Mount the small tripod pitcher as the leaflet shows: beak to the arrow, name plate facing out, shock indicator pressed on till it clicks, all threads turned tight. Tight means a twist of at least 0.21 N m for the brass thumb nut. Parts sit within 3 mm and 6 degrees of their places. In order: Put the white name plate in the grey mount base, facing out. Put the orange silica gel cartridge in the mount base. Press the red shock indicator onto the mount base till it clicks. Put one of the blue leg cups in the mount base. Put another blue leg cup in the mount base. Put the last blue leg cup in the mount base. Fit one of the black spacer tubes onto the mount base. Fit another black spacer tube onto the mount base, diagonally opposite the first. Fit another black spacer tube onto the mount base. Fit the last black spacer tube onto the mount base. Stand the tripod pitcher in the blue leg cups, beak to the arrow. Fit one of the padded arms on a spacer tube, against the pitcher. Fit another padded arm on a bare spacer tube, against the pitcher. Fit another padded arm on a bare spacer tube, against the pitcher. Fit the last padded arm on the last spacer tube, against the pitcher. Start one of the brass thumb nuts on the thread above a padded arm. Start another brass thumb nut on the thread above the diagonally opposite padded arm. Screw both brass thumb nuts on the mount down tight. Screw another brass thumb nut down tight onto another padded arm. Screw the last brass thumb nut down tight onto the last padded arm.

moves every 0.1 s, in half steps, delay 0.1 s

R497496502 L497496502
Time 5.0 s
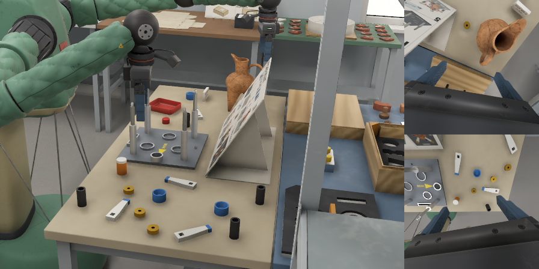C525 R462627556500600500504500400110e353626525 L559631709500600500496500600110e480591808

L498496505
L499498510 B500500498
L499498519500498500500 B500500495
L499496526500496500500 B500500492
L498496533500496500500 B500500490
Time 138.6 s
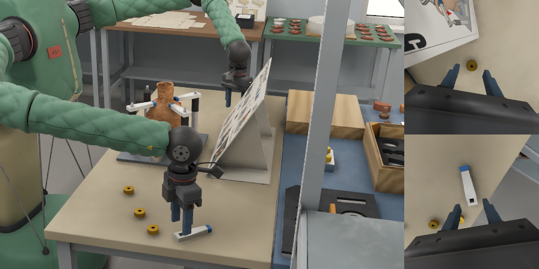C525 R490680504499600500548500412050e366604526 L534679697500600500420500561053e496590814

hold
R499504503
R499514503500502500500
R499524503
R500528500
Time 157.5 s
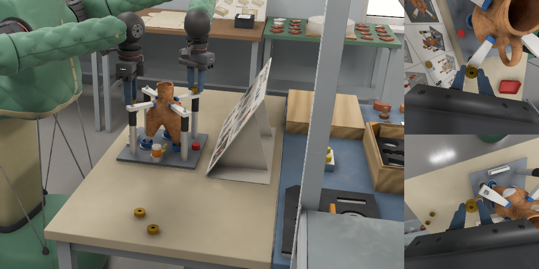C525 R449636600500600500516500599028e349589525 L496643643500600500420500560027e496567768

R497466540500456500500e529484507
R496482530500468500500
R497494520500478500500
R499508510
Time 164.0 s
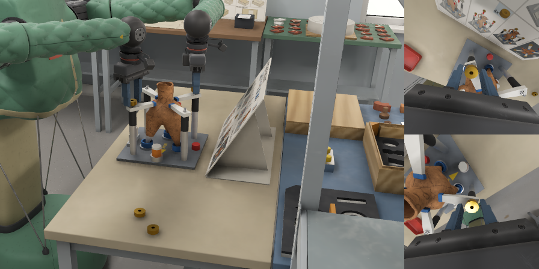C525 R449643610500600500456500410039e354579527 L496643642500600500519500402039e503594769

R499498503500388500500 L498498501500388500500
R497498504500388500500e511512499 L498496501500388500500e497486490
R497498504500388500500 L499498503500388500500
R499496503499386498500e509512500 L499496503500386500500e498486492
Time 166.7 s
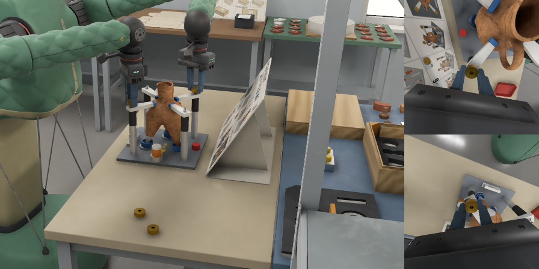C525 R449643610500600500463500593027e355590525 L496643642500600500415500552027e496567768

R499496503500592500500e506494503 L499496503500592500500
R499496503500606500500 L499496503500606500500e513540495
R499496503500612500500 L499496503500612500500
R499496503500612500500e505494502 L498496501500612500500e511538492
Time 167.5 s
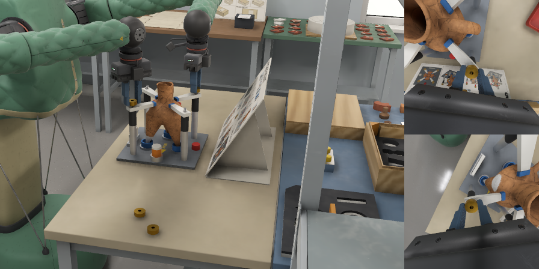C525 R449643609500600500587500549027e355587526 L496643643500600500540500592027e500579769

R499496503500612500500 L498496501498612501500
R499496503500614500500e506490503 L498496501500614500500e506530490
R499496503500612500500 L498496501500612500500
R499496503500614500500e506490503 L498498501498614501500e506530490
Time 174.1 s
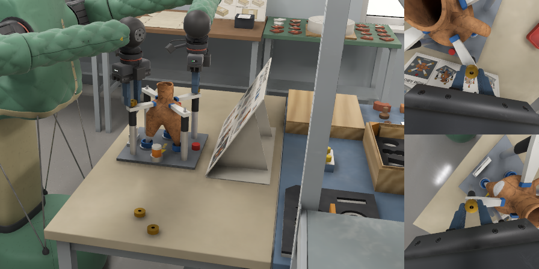C525 R449643609500600500575500566027e355588526 L496643643500600500520500598027e500578769

R499496503500614500500 L498498501500616500500
R499496503500614500500e506490503 L498498501500616500500e507532492
R499496503500612500500 L498498501500614500500
R499496503500612500500e506490503 L498498501500614500500e506532490
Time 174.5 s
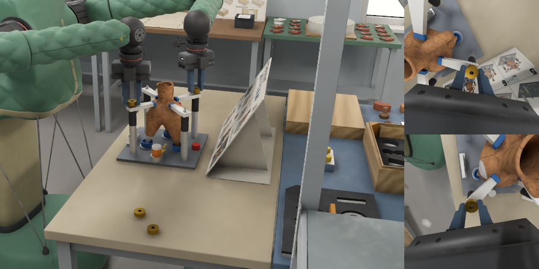C525 R449643609500600500599500488027e355585526 L496643643500600500586500551027e501584769

R499496503500614500500 L498498501500614500500
R499496503500614500500e506490503 L498498501500614500500e505530488
R499496503500614500500 L498498501500616500500
R499496503500614500500e506490503 L498498501500616500500e505526488
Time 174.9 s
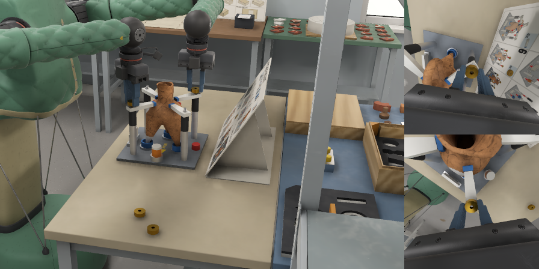C525 R449643609500600500559500419027e354583527 L496643643500600500596500472027e502589769

R499496503500614500500 L498498501500616500500
R499496503500612500500e505488504 L498498501500614500500e505522488
R499496503500612500500 L498498501500612500500
R499496503500612500500e505486504 L496498502500612500500
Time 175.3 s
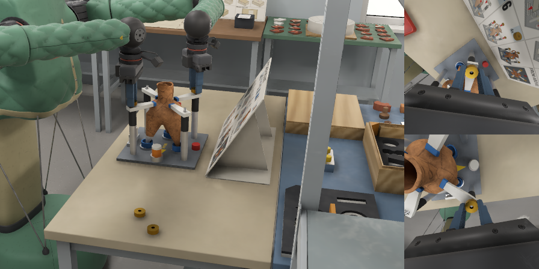C525 R449643610500600500480500402027e354581527 L496643643500600500543500410027e503593769

R499496503500614500500 L496498502500614500500
R499496503500614500500 L496498502500614500500e503524489
R499496503500614500500 L496498502500614500500
R499496503500614500500e507486505 L496498502500614500500e501518490
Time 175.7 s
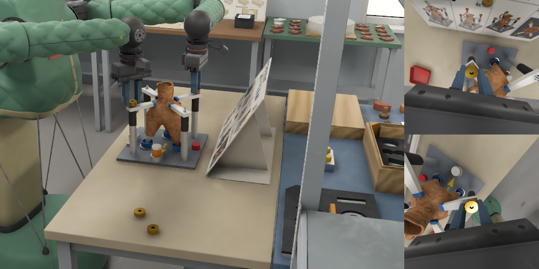C525 R449643610500600500415500448027e353578528 L496643642500600500464500407027e503597768

R499496503500610500500 L496498502500610500500
R499496503500594500500 L496498502500596500500
R499496503500572500512e507492505 L498498501500574500512e501514490
R499496503500542500500 L498498501500542500500
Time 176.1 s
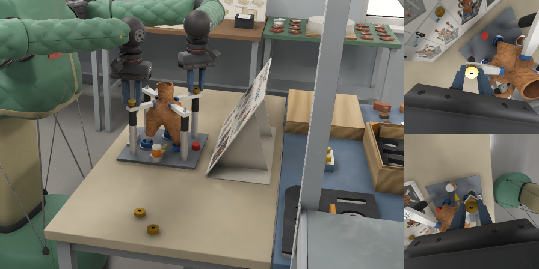C525 R449643610500600500403500522027e353576528 L496643642500600500409500459027e504600768

R499496503500516500500 L499498503500514500500
hold
R498498501500494500500 L499496503500494500500
R496498502500466500500 L496496502500468500500
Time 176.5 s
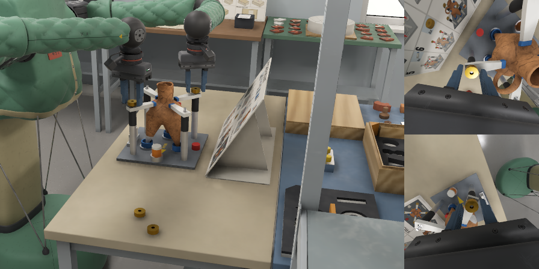C525 R449643610500600500409500541039e353575529 L496643642500600500403500477039e504600768

R497496504500436500500 L496496502500436500500
R499496503500412500500e512510498 L497498504500410500500e496494493
R499498503500394500500 L499498503500394500500
R499496503499386498500e511512499 L499496503499388498500e499490494
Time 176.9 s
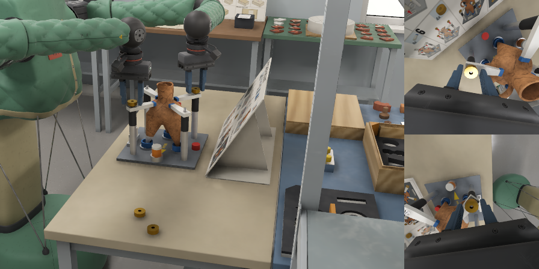C525 R449643610500600501400500502039e353577528 L496644642500600500419500441039e504599768

R499496503499388498500 L499496503500388500500
R499496503500386500500e511512499 L497496504500386500500e499488494
R497498504498386501500 L499498503500386500500
R499496503500388500500e511512499 L498496501500386500500e498488492
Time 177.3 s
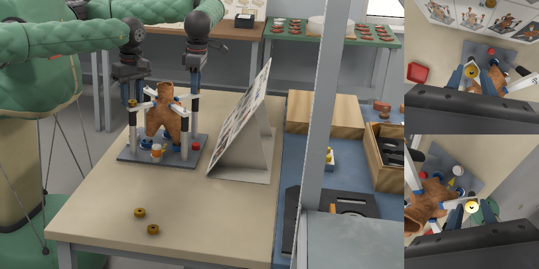C525 R449643610500600501431500427039e353579527 L496643642500600500489500401039e503596768

R498498501500386500500 L499496503500386500500
R498496501500386500500e508514498 L499496503500386500500e498488492
R497498504500388500500 L496498502500388500500
R499496503500386500500e511510499 L497496504500388500500e497488490
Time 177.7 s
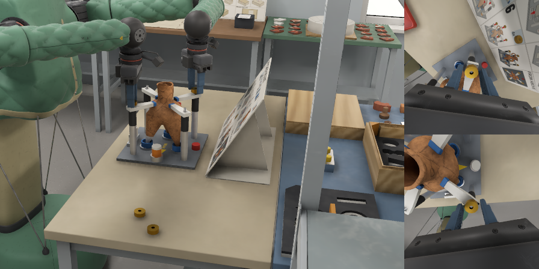C525 R449643609500600500507500400039e354582527 L496643642500600500566500425039e503592769

R499498503500386500500 L499496503500386500500
R499496503499388498500e509510500 L499496503500386500500e498484492
R497498504499386498500 L498498501500386500500
R496496502500386500500e509512500 L499496503500386500500e495482491
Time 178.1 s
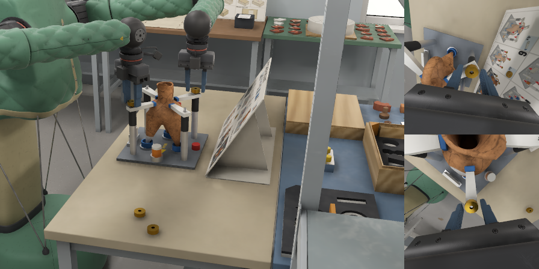C525 R449643610500600500578500437039e354584526 L496643642500600500600500497039e502588769

R498498501500386500500 L499496503500386500500
R501496502499386498500e509512500 L499496503500386500500e495482491
R499496503499384498500 L498496501500386500500
R497496504500386500500e511510499 L497496504500386500500e494482489
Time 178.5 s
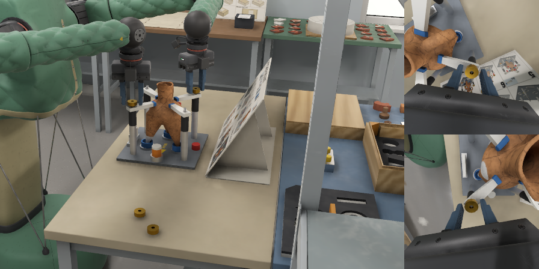C525 R449643609500600500597500525039e354587526 L496643642500600500562500578039e500581769

R497498504500386500500 L497498504499386498500
R499498503500388500500e511510499 L499496503499386498500e493480488
R499498503500388500500 L499498503498388501500
R499496503499388498500e509510500 L499496503498388501500e492476489
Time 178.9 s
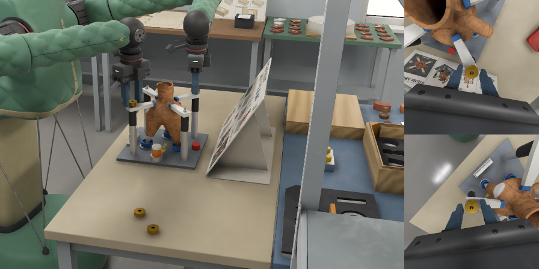C525 R449643610500600500556500583039e355588526 L496644642500600500494500600039e499577768

R499496503499392498500 L499498503500392500500
R497496504500404500500 L496496502500404500500
R499498503500424500461e509508500 L499496503500424500461e495486487
R499498503500458500500 L499496503500458500500
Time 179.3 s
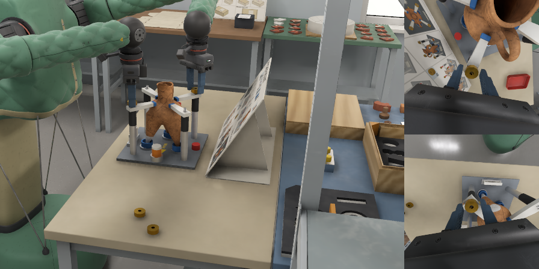C525 R449643610500600500482500598039e355591525 L496643642500600500426500568039e497571768

hold
R498496501500498500500
hold
hold
R499496503500532500500 L499498503499532498500
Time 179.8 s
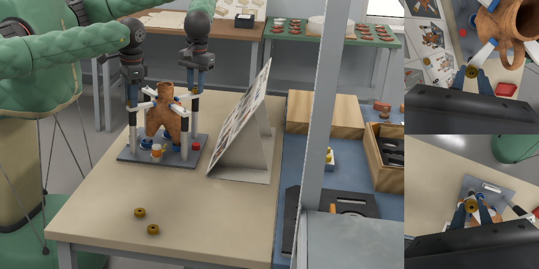C525 R449643610500600500464500593028e355591525 L496643642500600501415500553027e497569768

R499496503500568500500 L499498503499566498500
R499496503500594500500e505492502 L499498503500592500500e511536496
R499496503500606500500 L499498503498606501500
R499496503500610500500e504490503 L499498503498612501500e512542493
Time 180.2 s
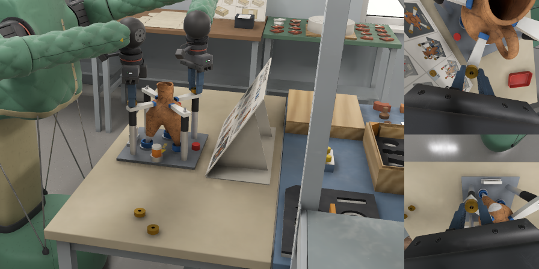C525 R449643610500600500505500600028e355590525 L496643642500600501443500582027e498572768

R499496503500612500500 L498498501498612501500
R497496504498614501500 L498498501498614501500e510536492
R497496504498612501500 L498498501498612501500
R499496503500612500500e506490503 L498498501498612501500
